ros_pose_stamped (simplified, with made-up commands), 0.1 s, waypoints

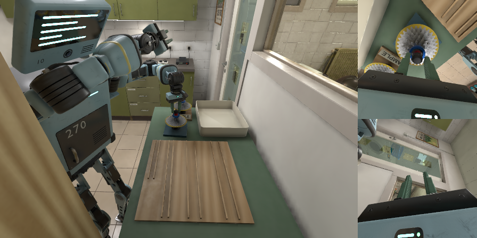R 322 356 579, 3 100 2, -54 0 84, 29. L 332 424 154, 0 0 -100, -65 -76 0, 34. Base. Camera 715 -392 688, -34 76 -55, 91 41 1
right_pose: {position: {x: 0.3215, y: 0.3559, z: 0.5789}, orientation: {x: -0.188, y: 0.675, z: 0.682, w: 0.210}}
right_gripper: {position: 0.0295}
left_pose: {position: {x: 0.3324, y: 0.4243, z: 0.1538}, orientation: {x: 0.938, y: -0.347, z: 0.000, w: 0.002}}
left_gripper: {position: 0.0342}
base: {forward: 0.0000, left: 0.0000, turn_left: 0.000}

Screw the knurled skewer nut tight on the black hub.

right_pose: {position: {x: 0.3220, y: 0.3561, z: 0.5792}, orientation: {x: -0.184, y: 0.676, z: 0.683, w: 0.207}}
left_pose: {position: {x: 0.3322, y: 0.4239, z: 0.1533}, orientation: {x: 0.995, y: 0.095, z: 0.002, w: -0.002}}
